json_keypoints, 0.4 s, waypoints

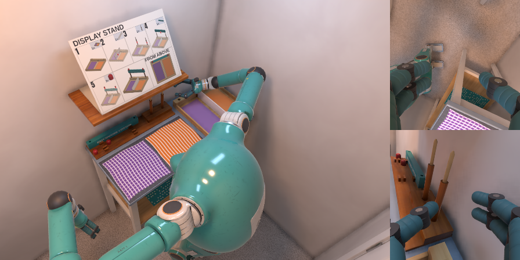R 419 -524 147, 82 54 -18, 57 -74 35, 41, tips 0 -30 146, 12 29 146, -12 29 146. L 362 343 148, -14 -6 -99, 99 -1 -14, 60, tips 0 39 146, 12 -38 146, -12 -38 146. Base. Camera -100 565 1270, 21 -60 -77, -90 -42 8
{"right": {"points": [320.8, -589.3, 168.5, 401.6, -501.3, 135.8, 436.5, -546.6, 157.4], "thumb": [0.0, -29.5, 145.7], "index": [11.5, 28.6, 146.5], "middle": [-11.5, 28.7, 146.4]}, "left": {"points": [378.9, 349.4, 266.4, 401.8, 342.2, 142.2, 322.5, 343.2, 153.4], "thumb": [0.0, 39.1, 145.6], "index": [11.5, -38.0, 146.4], "middle": [-11.5, -38.0, 146.4]}, "base": [0.0, 0.0, 0.000]}

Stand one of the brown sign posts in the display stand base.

{"right": {"points": [323.0, -517.8, 126.0, 424.3, -446.9, 119.2, 445.8, -503.9, 118.8], "thumb": [0.0, -29.9, 145.4], "index": [11.5, 28.7, 146.4], "middle": [-11.5, 28.4, 146.2]}, "left": {"points": [378.9, 349.2, 266.2, 402.1, 342.0, 141.9, 322.3, 343.0, 153.2], "thumb": [0.0, 39.4, 145.6], "index": [11.5, -38.4, 146.5], "middle": [-11.5, -38.4, 146.5]}, "base": [0.0, -0.1, 0.000]}
